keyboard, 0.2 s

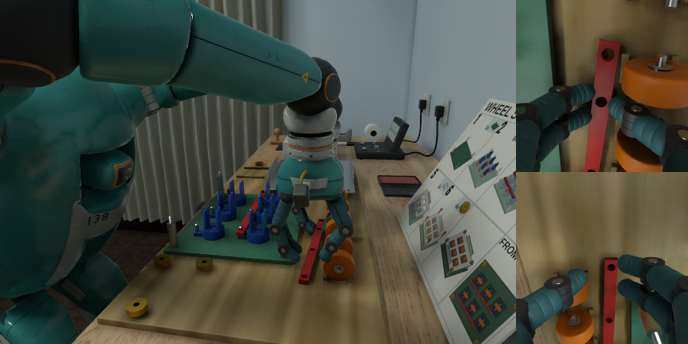R 67 256 439, 1 100 3, -97 0 24, 26, tips 0 -22 145, 12 21 147, -12 21 146. L 113 304 617, 0 100 0, 97 0 -23, 12, tips 0 14 145, 12 -14 146, -12 -16 146. Base. Camera 1083, -1 29 96, 100 4 0

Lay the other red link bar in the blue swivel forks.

R> f1 i2 l1 L> r1 x12
